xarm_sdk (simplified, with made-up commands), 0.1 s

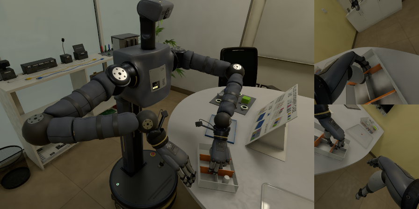R 440 -281 175, 0 0 -100, 97 26 0, 96, tips 15 -12 123, 21 106 124, 4 106 125, -13 107 122, -28 104 102. L 499 -68 45, -2 -5 -100, -49 87 -4, 10, tips 15 -35 125, 24 -59 125, 6 -60 125, -10 -43 57, -22 -41 51. Base. Camera 653 -647 705, -55 66 -52, 76 65 2
right.set_servo_cartesian([440.2, -280.7, 174.7, 179.9, 0.1, 105.0])
right.set_gripper_position(850)
right.move_thumb(14.9, -12.0, 123.1)
right.move_index(21.1, 105.6, 124.2)
right.move_middle(3.9, 106.3, 125.3)
right.move_ring(-12.5, 106.7, 121.6)
right.move_little(-28.1, 104.4, 102.2)
left.set_servo_cartesian([498.9, -67.8, 44.6, -178.0, -2.2, -150.7])
left.set_gripper_position(86)
left.move_thumb(14.9, -34.8, 124.5)
left.move_index(23.5, -59.3, 124.7)
left.move_middle(6.4, -59.7, 125.1)
left.move_ring(-9.7, -42.6, 56.8)
left.move_little(-21.8, -41.1, 51.4)
base.move(0.0, 0.0, 0.0)

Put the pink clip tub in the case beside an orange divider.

right.set_servo_cartesian([440.1, -280.5, 174.9, 179.9, 0.1, 105.0])
left.set_servo_cartesian([498.8, -67.8, 44.9, -178.0, -2.2, -150.7])
left.set_gripper_position(128)
left.move_thumb(15.0, -31.8, 123.7)
left.move_index(23.5, -61.3, 125.7)
left.move_middle(6.4, -61.2, 125.1)
left.move_ring(-9.8, -40.6, 63.8)
left.move_little(-21.8, -40.1, 55.4)
base.move(-0.1, 0.0, 0.0)
